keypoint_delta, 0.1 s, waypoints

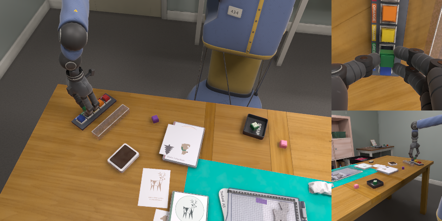R -327 965 782, 0 100 1, 79 1 -62, 19, tips 0 -21 176, 15 20 178, -15 20 178. Camera 1035, 0 78 62, 100 -1 0

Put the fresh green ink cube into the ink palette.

R499514499511500492488500510t500515494i500489496m500488496
